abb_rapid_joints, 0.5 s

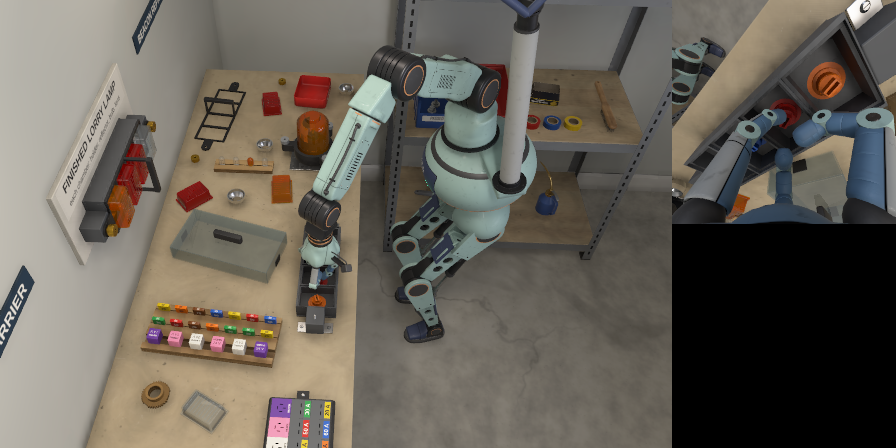R joints -40 46 83 -8 45 38, 426 376 46, 1 -1 -100, 99 14 0, 13, tips 0 -6 149, 17 10 108, -16 9 109. Torso joints 271. Base. Camera 506 1306 1323, -8 -65 -76, -99 12 0
MoveAbsJ [-40.0,46.3,82.7,-8.0,45.2,37.6], vmax, fine, tool0;
g_MoveTo 12.9;
Set_thumb [0.0,-5.6,149.2];
Set_index [16.7,9.6,108.4];
Set_middle [-16.1,9.1,108.7];
Set_torso [271.3];
Set_base [0.0,0.0,0.0];

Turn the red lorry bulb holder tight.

MoveAbsJ [-38.7,49.3,76.5,-7.3,47.9,45.7], vmax, fine, tool0;
g_MoveTo 6.0;
Set_thumb [0.0,2.5,145.7];
Set_index [16.4,9.7,108.8];
Set_middle [-16.2,9.2,108.6];
Set_base [0.1,0.1,0.0];
